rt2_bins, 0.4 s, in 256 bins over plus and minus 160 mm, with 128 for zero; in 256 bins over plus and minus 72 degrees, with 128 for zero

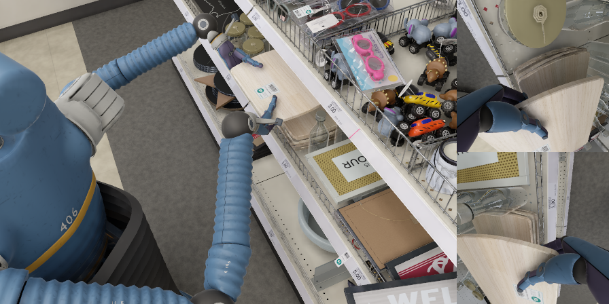R 370 633 172, 4 100 1, 3 1 -100, 15, tips 14 31 145, 23 60 142, 6 61 142, -11 62 138. L 265 788 168, 95 -30 4, -4 1 100, 13, tips 14 -33 145, 23 -61 142, 6 -62 142, -11 -63 138. Camera 708 -299 1106, -32 57 -76, 92 39 -10

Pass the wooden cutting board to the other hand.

0 128 128 128 128 128 128 255 128 128 128 128 128 128 128 128 128 128 128 128 127 128 127 128 129 128 220 126 140 129 129 119 131 128 121 130 128 124 129
